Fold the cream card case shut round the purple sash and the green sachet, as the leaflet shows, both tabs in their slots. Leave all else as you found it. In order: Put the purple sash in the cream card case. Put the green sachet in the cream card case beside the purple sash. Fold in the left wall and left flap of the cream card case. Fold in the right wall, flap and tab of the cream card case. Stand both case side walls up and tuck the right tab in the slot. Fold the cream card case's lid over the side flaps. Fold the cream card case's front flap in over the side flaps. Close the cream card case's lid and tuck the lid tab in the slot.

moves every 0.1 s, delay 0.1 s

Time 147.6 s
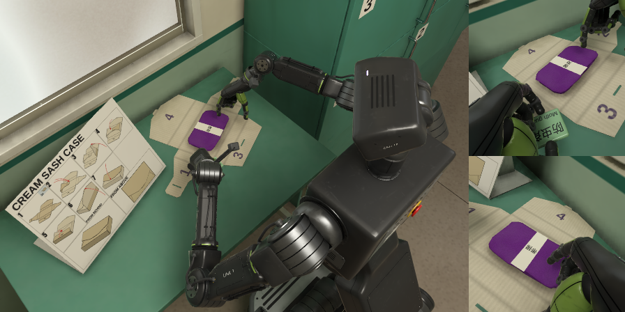C556 R503794487500593464402508519054t515499625i516592626m506544574r490540566l479539559e592748467 L484794437529593524566499425024t516481607i517427608m506456567r490458559l478459554e486767329

R542501513500486495500i499500500 L488498541501483501500i501506498m501500497e513502547
R533506510500490496500t500502500i500497500 L489500539501486501500t500494499m500500497r500499498l500499498
R519513505500495498500t499500500i500501500 L491502535500492501500
R508516500 L492505532t500493498i500507498m500499499
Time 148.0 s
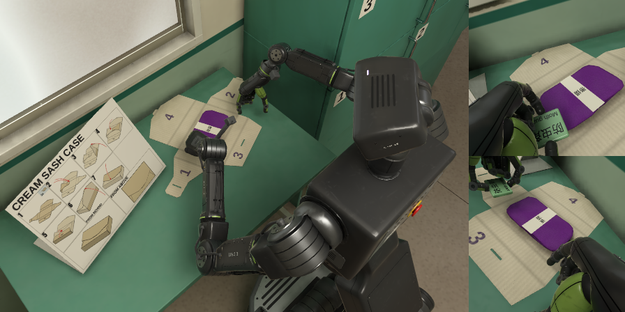C556 R519796492511593465401513502050t515502625i515590626m506544574r490540566l479539559e600745471 L479794455523593530580500441024t516480607i517427607m506456563r490457557l478458551e491768348

R502508499t500499500 L493506530
L494508526
L495510520
L497512513
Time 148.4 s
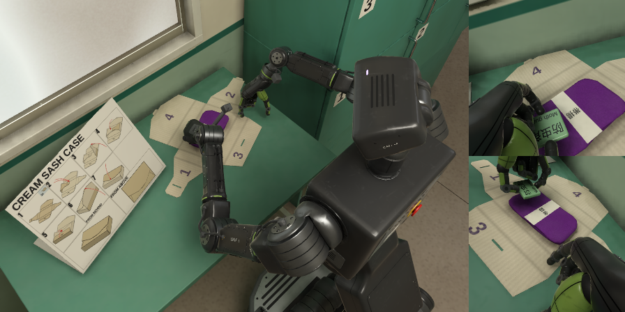C556 R520800493512593465401513501051t515502625i515592626m506544574r490540566l479539559e601747470 L476798468522593530581499441024t516480607i517427607m507455563r490457556l478458551e493764361

L498515505
L499513500t500494499i501506499
L500506498t500496499i500504499
Lt500497499m500501502r500501501l501501501
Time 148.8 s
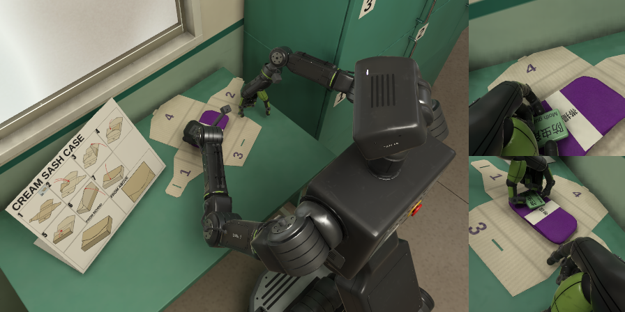C556 R520800493512593465401513501051t515502625i515592626m506544574r490540566l479539559e601747470 L476804471522593530581500441024t516480607i517427608m507455563r490457556l478458551e495763365

Lm500501503r500501502l501501502
hold
Lm500500502
hold
R499498497 L499499498
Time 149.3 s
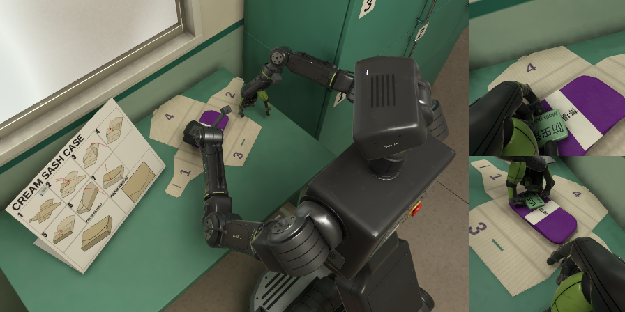C556 R520800493512593465401513501051t515502625i515592626m506544574r490540566l479539559e601747470 L476804471522593530581500441024t516480607i516427608m507456566r490458558l479459553e495763365

hold
hold
hold
Lt500498500i500502500r500500501
L500498498t500499500i500501500r500500501
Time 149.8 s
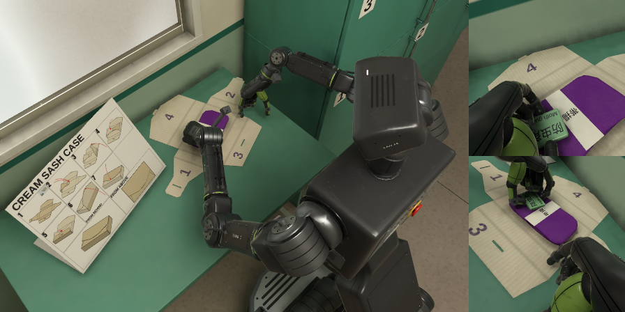C556 R520800492512593465401513501051t515502625i515592626m506544574r490540566l479539559e601747470 L475804471522593530581500442024t516480607i516427608m507456566r490458558l479459553e495763365

Lt500502500i500498500r500500499
L500498499t499504500i500496500r500500499
Lt497505501i499496500
Lt499504501
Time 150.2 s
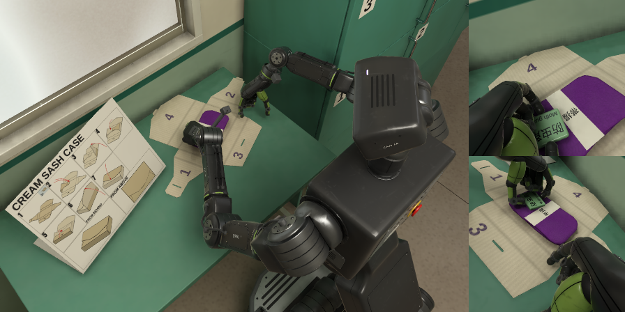C556 R520800492512593465401513501051t515502625i515592626m506544574r490540566l479539559e601747470 L475804471522593530581500442027t516482607i516424608m507456566r490458558l479459553e495763365

Lt501502500m500501504r500500502l500500502
Lt502500500i500499500m500501505r500500504
Lm500500506r500501504l501503503
Lr499500503l501502503
